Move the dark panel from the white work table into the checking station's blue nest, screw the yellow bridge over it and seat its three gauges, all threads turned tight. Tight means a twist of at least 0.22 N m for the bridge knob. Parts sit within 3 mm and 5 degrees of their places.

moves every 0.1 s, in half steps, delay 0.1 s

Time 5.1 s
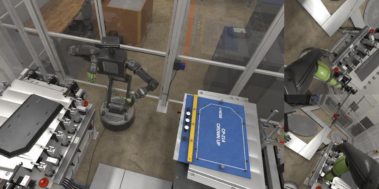C552 R407814535500600500479500402096t515488623i521606624m504606625r487607622l472604602e344798591 L458865503405525516480406527096t515512623i521394624m504394625r487393622l472396602e524863555

L405516475522482480500e476466480
L421508484515484480500e485468489
L436506488511484480500e494474495
L449504489509486484500e501476502
L460504488505488487500e512480506
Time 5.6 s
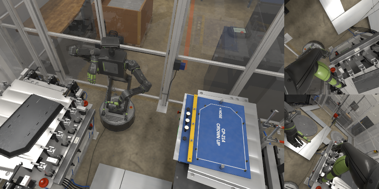C552 R407814535500600500479500402096t515488623i521606624m504606625r487607622l472604602e345797591 L437868498409540508460408506096t515512623i521394624m504394625r487393622l472396602e508854545

L470504489503492491500e522488511
L483502492
hold
L497502495500500500500
hold
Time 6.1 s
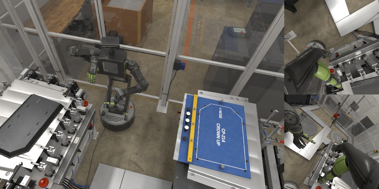C552 R407814535500600500479500402096t515488623i521606624m504606625r487607622l472604602e345798591 L432869497411545504455411502096t515512623i521394624m504394625r487393622l472396602e505852544

hold
hold
B503502495
B507507487
B511512477
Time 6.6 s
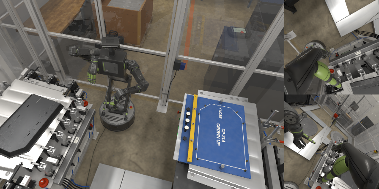C552 R407814535500600500478500402096t515488623i521606624m504606625r487607622l472604602e345798591 L431868497411545505455411503096t515512623i521394624m504394625r487393622l472396602e504852541

B515516469
B520520460
B524523453
B528526446
B531529438
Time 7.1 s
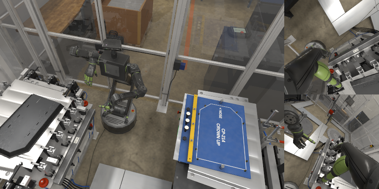C552 R400814525500600500465500406096t515488623i521606624m504606625r487607622l472604602e347798589 L419869484412545517456411508096t515512623i521394624m504394625r487393622l472396602e496852516

B534532432
B536533428
B538534423
L527490511 B540537421
B541539421
